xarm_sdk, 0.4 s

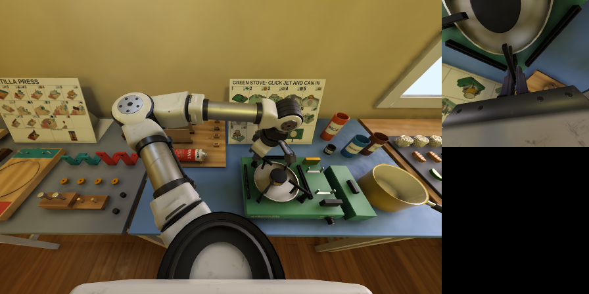R 578 -135 115, 14 13 -98, -71 71 -1, 6. Base. Head 0 50. Camera 247 0 566, 64 0 -77, 0 -100 0
arm.set_servo_cartesian([578.1, -134.9, 114.6, -179.6, 11.1, -134.9])
arm.set_gripper_position(43)
base.move(0.0, 0.0, 0.0)
head.move(0.1, 50.0)

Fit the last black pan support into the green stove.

arm.set_servo_cartesian([577.1, -134.8, 105.7, -179.7, 10.9, -135.5])
arm.set_gripper_position(0)
base.move(-0.1, 0.0, 0.0)
